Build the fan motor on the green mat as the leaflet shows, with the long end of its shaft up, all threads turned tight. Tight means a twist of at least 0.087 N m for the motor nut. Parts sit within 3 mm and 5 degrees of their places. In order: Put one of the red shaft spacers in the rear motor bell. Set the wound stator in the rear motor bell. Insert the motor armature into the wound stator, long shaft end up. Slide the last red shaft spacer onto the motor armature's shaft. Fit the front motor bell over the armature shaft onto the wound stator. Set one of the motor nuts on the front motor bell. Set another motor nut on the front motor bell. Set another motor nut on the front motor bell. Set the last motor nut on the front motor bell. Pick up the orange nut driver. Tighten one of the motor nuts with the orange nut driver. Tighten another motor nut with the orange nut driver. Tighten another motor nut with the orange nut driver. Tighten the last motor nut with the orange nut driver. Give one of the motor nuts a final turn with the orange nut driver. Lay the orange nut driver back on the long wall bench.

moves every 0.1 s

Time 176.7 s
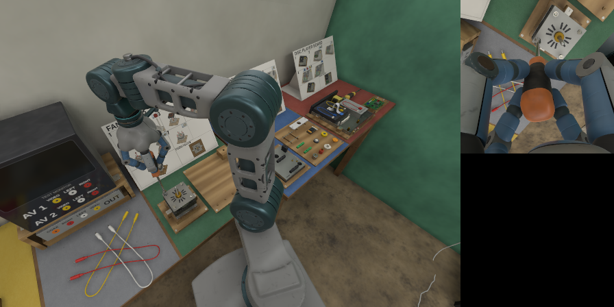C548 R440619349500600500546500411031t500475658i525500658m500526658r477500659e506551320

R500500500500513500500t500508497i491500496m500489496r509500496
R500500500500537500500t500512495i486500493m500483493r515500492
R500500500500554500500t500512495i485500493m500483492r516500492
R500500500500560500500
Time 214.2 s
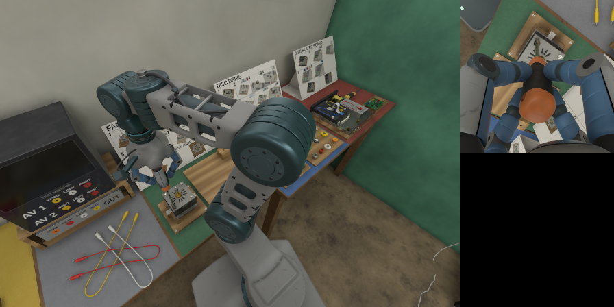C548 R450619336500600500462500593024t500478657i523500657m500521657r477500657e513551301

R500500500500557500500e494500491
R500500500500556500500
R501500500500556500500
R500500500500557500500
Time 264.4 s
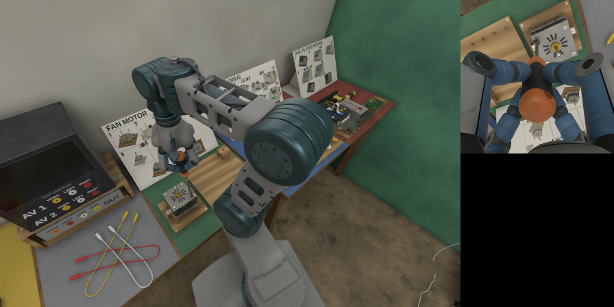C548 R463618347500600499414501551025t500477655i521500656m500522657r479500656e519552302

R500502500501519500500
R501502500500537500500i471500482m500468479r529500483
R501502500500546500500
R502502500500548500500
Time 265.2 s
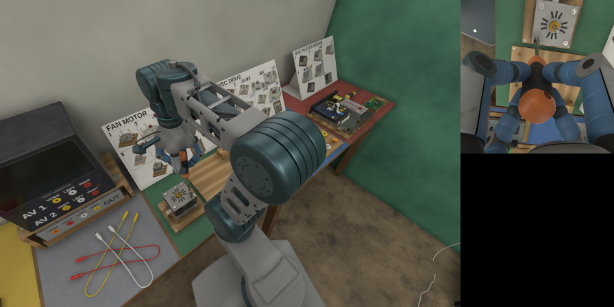C548 R464619348500600500499500600025t500477655i521500656m500522656r479500656e514552295

hold
hold
R500499499501521500500t500519491i474500485m500470482r526500485
R500499498501542500500t500516492i478500488m500474485r522500488
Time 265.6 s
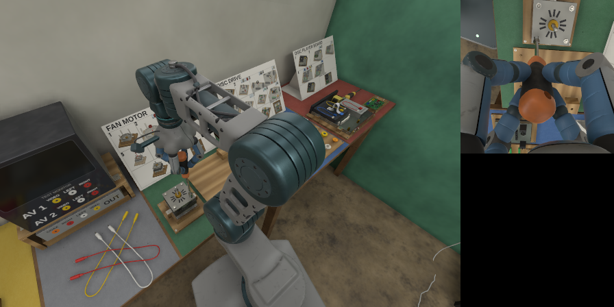C548 R464619347500600500512500599025t500477655i521500656m500522656r479500656e513552294

R499500497500551500500t500514494i481500491m500478488r518500491e491500490
R499500498500552500500t500512495i484500492m500480489r516500492
R500500499500552500500t500511495i485500493m500482490r514500493
R500500499500552500500t500510495i486500493m500483491r513500494
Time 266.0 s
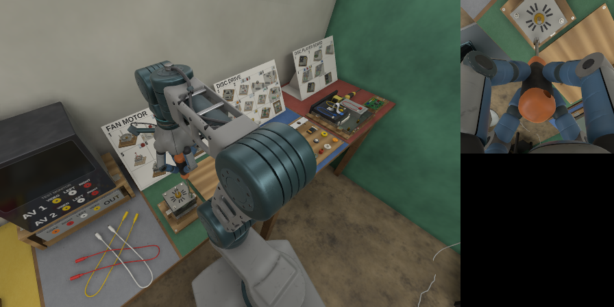C548 R464619347500600500577500564026t500477656i522500656m500522656r479500656e508553290

R500500500500553500500t500510496i487500494r512500495
R501500500500553500500i488500494m500484492r511500495
R500500500500553500500t500509496
R500500500500550500500i489500495m500485492
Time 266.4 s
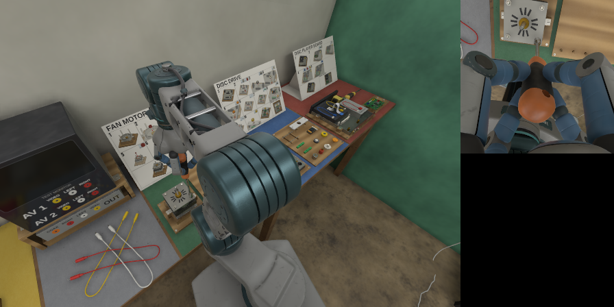C548 R464619347500600500600500493027t500476656i522500656m500522656r478500656e503552286

R500500500500532499500m500485493r510500496
R500500500501513499500
Ri490500496
R500500500500502500500t500510496
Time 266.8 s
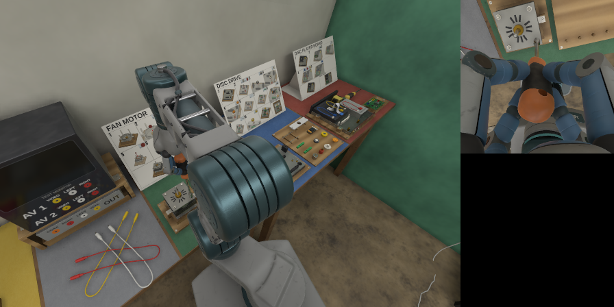C548 R464619347500600500594500467029t500475656i522500656m500523657r478500657e501552285

hold
hold
R501500500500488500500
R501500500500476500500
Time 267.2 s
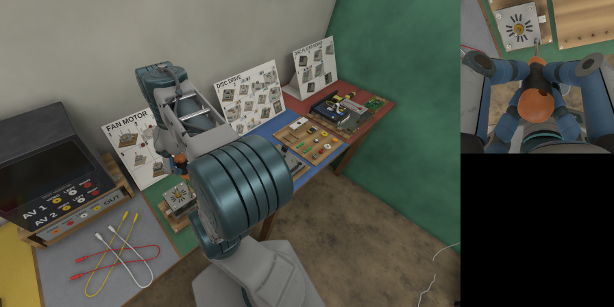C548 R464619347500600500596500473029t500475656i522500656m500523657r477500657e501552285

R500500500500482500500
hold
R500500500
hold
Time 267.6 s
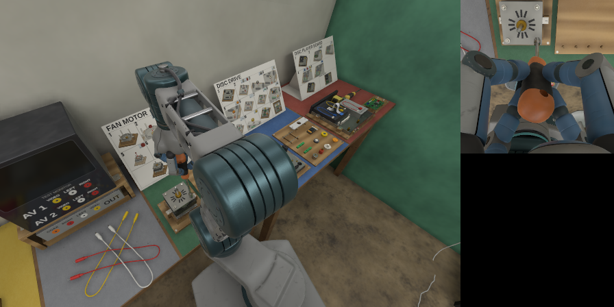C548 R464619347500600500599500489028t500475656i521500656m500523657r477500657e503552286

hold
Ri491500496m499485493
R500497500
R500492500
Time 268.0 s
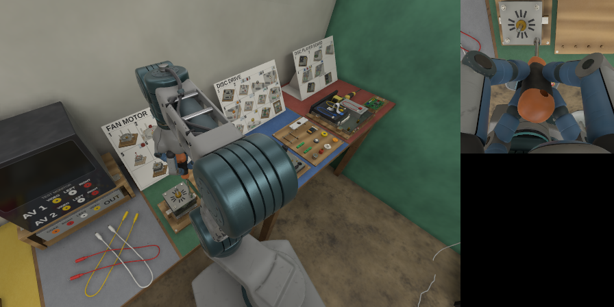C548 R464618347500600500599500489028t500475656i521500656m500523657r478500657e502552286

R500490500
R500493500
R504497500500487500500m499485493
R512499500500464500500m499485493e516504503
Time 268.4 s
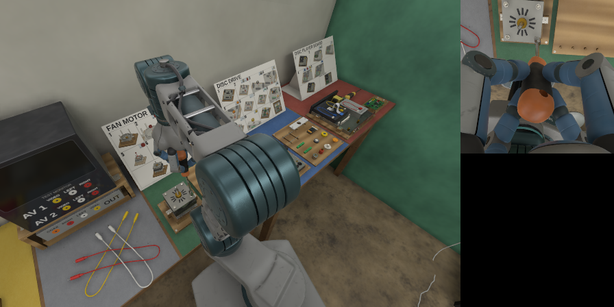C548 R465616347500600500600500503028t500475656i521500656m500523657r477500657e503552286

R518499500500448500500i491499496m499485493r511499495e523505504
R521499501499443500500i491499496m499485493r511499495e524505505
R519500501499442500500i491499496m498485493r511499495
R518503501500442500500i491499496m498485493r511499495
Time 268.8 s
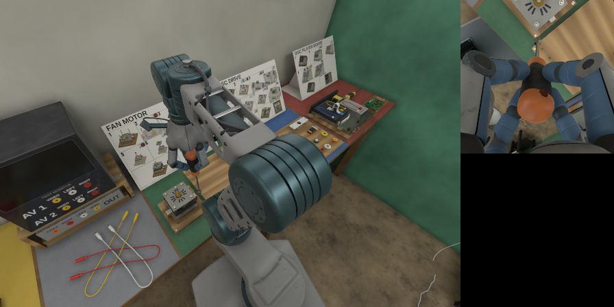C548 R473616347500600500565500576028t500475656i521500656m500523657r477500657e513554288

R517506500500442500500i491499496m498485493r511499495
R516508500500442500500i491499496m498485493r511499495
R515510501500442500500i491499496m498486493r511499495
R515512501499442500500i491499496m498486493r511499495
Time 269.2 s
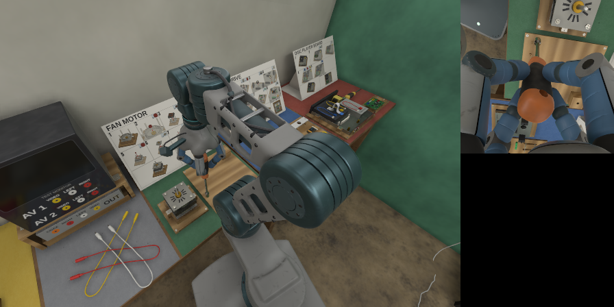C548 R480620347500600500484500599028t500475656i521500656m500523657r478500657e524556290

R515513500499442499500i491499496m498486493r511499495
R514513500500442500500i491499496m498486493r511499495
R514513500500443500500i491499496m498486493r511499495
R514513500500443500500t500511495i491499496m498486493r511499495
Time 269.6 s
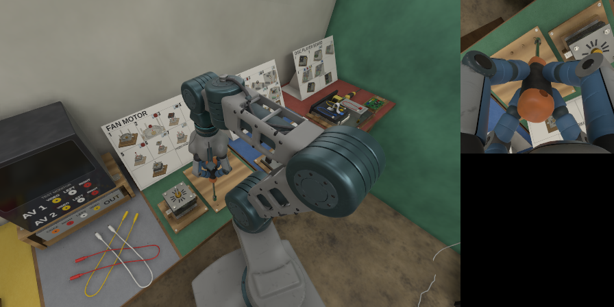C548 R486626347500600500415500553028t500475656i521500656m500523657r478500657e533557293

R514513501500442500500i491499496m498486493r511499495
R514513501500442500500i492499496m498486493r511499495
R515513500500442500500i492499496m498486493r511499495
R514513500500442500500i492499496m498486493r511499495
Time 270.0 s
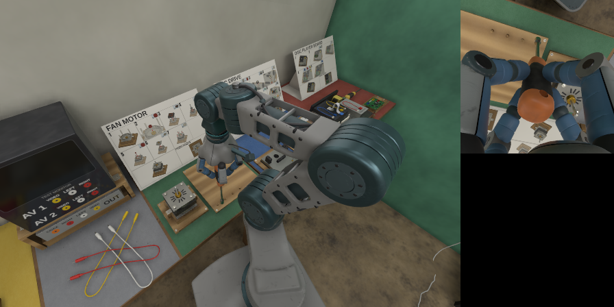C548 R492632347500600500405500470028t500476656i522500656m500523657r478500657e542556297

R514512500500442500500i492499496m498486493r511499495
R514512500500442500500i492499497m498486493r511499495
R514513500500442500500i492499497m498486494r511499495
R514513501500442500500i492499497m498486494r511499495e517493508
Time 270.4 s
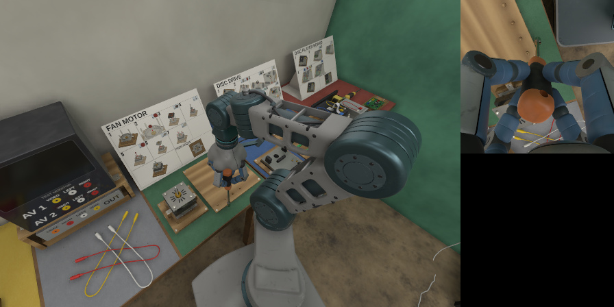C548 R498637347500600500460500408028t500476656i522500656m500523657r478500657e548555299

R512511500500455500500i492499497m498486494r511499495e516492511
R506506500500478500500i492499497m498485493r511499495e509494508
R501502500i492499497m498485493r511499495e504498503
Ri492499497m498485493r511499495e502500500
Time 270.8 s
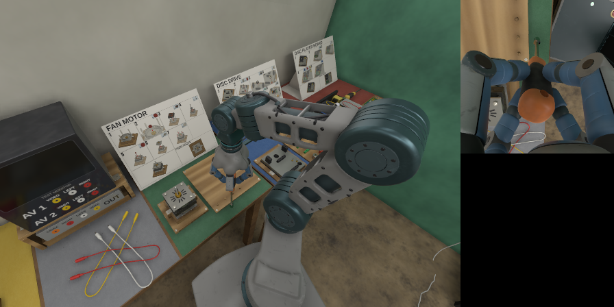C548 R500640347501600500490500400028t500476656i522500656m500523657r478500657e552552303

Ri492499496m498485493r511499495
Ri492499496m497485493r511499495
Ri492499496m497485493r512499495
R494502495503500497500i492499497m497485493r512499495
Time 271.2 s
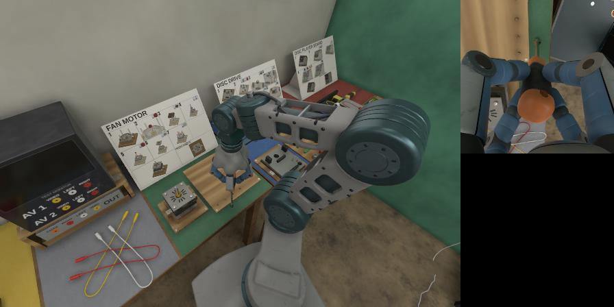C548 R500640347501600500489500401028t500476656i522500656m500523657r478500657e552552302

R484506487508500491500i492499497m497485493r512499495e493497524
R475509482511500486500i492499497m497485493r512499495e477494535
R473511480513500485500i492499497m497485493r512499495e457493534
R474511480513500485500i492499497m497485493r512499495e443493521
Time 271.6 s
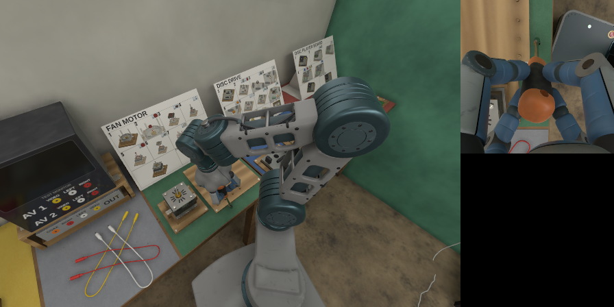C548 R491644340520597516491518402028t500476656i522500656m500523657r478500657e543551314

R475512479513500485500i492499497m497486494r512499495e433496507
R476514479513500485500i492499496m497486493r512499494
R477516480512499485500i492499496m497485493r512499494
R477517481512499485500i492499496m497485493r512499494
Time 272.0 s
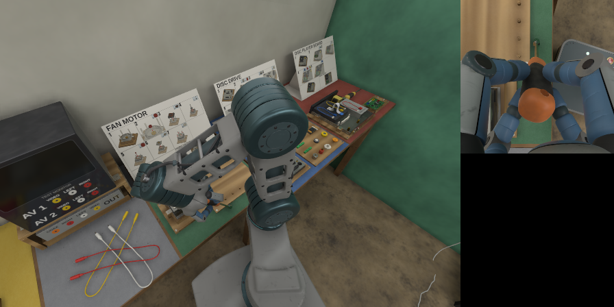C548 R481650332541585533498537407028t500476656i522500656m500523657r478500657e513551314

R479519482512500485500i492499496m497486493r511499495
R479521483512500485500i492499496m497486493r511499495
R480523484512500485500i492499497m497486493r512499495
R485519488510500489500i492499497m497486493r512499495
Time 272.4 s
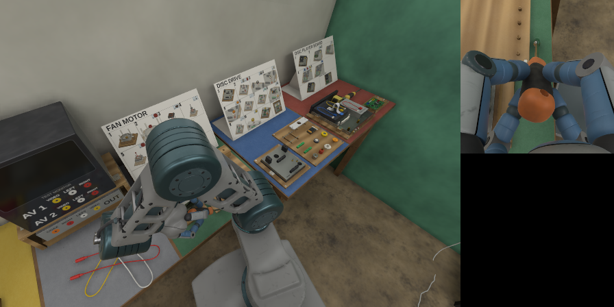C548 R473659326558567546508552415028t500476656i522500656m500523656r478500657e481560301

R494509494505500495500i493499497m497486493r512499495
R500502499501499499500i492499497m497486494r512499495
Ri492499497m497486494r512499495
Ri492499497m497486494r512499495
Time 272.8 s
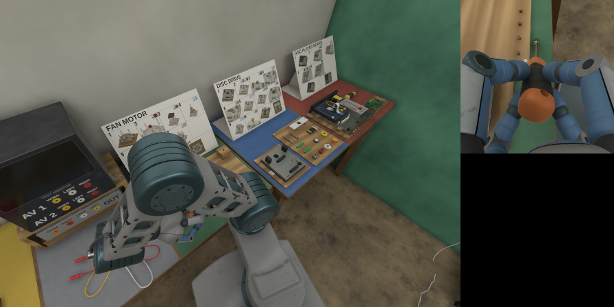C548 R472660325559564548509554416028t500476656i522500656m500523657r478500657e474564298

Ri492499497m497486494r512499495
R499502499t500510496i494499497m497487494r509499496
R492516494t500508497i497499498m497490495r507499497
R485530488t500506498i499499499m497492496r505499498
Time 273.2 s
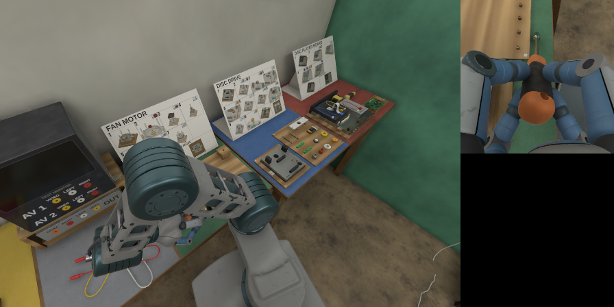C548 R470664323559564549509554417029t500476656i522500656m500524657r477500657e472565297

R483539486t500505499i500499500m497493497r504499499
R485540487t500504499i500499500m497493497r504499498
R490532492499501501500t500503499m498493497r504499498
R494523495t500502499m498493497
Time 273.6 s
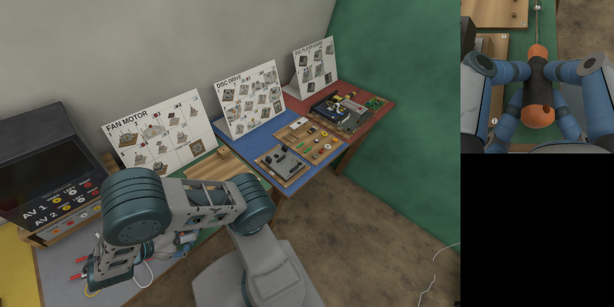C548 R464679319560563549510555417030t500477656i523500656m500526658r476500657e461577291

R496517497t500501500m498493497r504500498
R498514498m498493497
R498508499m498493497r504500498
Rm498493497
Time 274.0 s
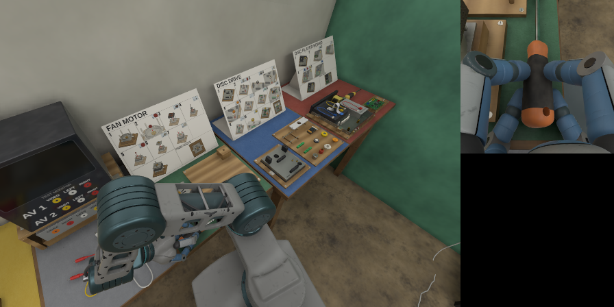C548 R463684318560564548509555417031t500476656i523500656m500526658r475500658e458581290

R500500500t500501500m498493497
Ri500501500m499493497
Rm499495498r503500499
R501499501t500501500m500498499r501500499
R501498501t500499500i501500500m500501500r499500500
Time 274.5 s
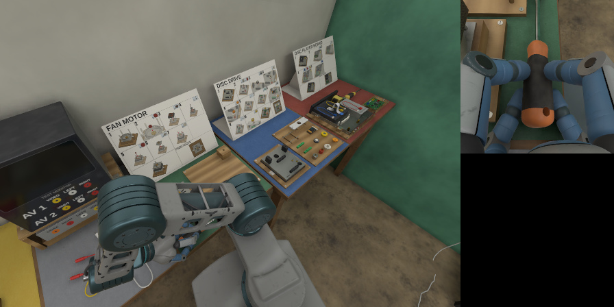C548 R463684318560564548509554417032t500476656i524500656m500527658r475500658e458581291

R501498501t500497500i503500500m500503500r497500500
R501498501t500494500i505500500m500505500r495500500
R502498501t500485500i514500500m500514499r486500499
R502498501t500488501i513500501m500511499
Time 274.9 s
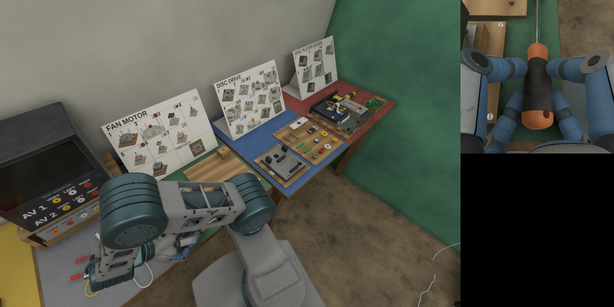C548 R464683318560564548509554416045t500469656i529500656m500533658r469500658e459580291

Rm500507500r491500500
R501499501m500503500r497500500
R501498501
R501498501t500499500
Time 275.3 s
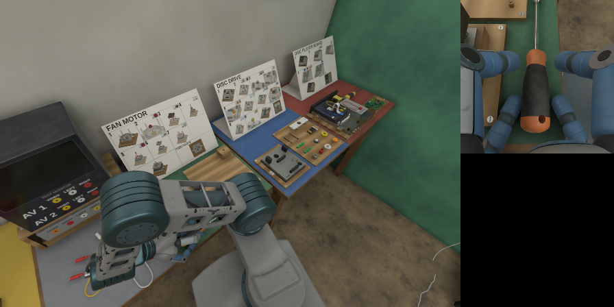C548 R464682319560564548509554416059t500461657i539500657m500540657r461500657e459579292

R501498501
R501497501i501500500
R501489501m500499500
R500480500
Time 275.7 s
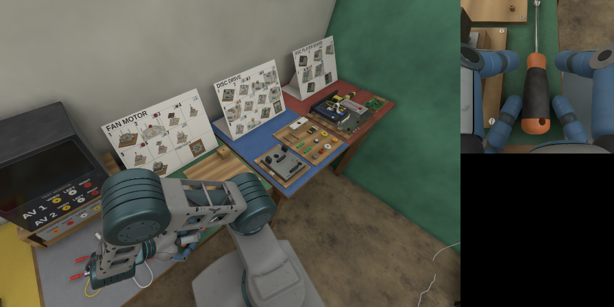C548 R465680319560564548509554416060t500461657i539500657m500540657r461500657e461577292

R495471496
R491465492
R487460489
R486461488
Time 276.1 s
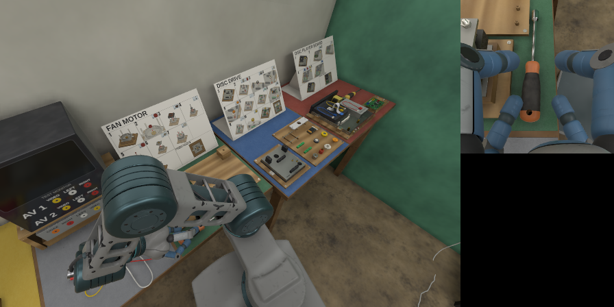C548 R461666316559565548508554416060t500461657i540500657m500539657r461500657e464569292

R491475492
R497491497
hold
hold
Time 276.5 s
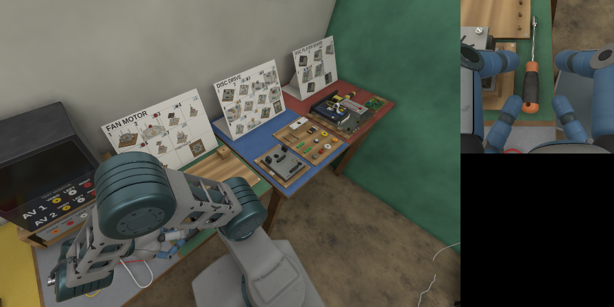C548 R459659314560565548509554416060t500461657i540500657m500539657r461500657e464566290

hold
hold
hold
hold
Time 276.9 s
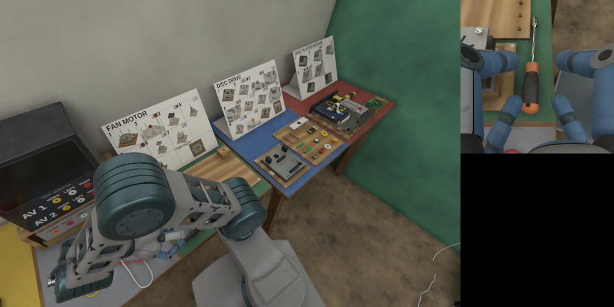C548 R459659314560564548509554416060t500461657i540500657m500539657r461500657e464566290

hold
hold
hold
hold
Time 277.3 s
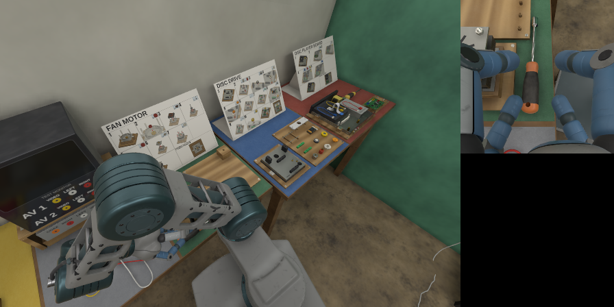C548 R459659314560564548509554416060t500461657i540500657m500539657r461500657e464566290

done
